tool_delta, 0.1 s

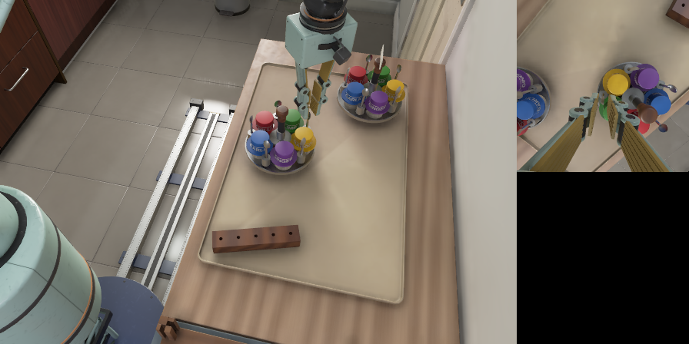R 124 719 708, 0 100 0, -92 0 -40, 19. Camera 1684, 0 81 58, 100 0 0

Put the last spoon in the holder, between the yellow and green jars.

R500499460
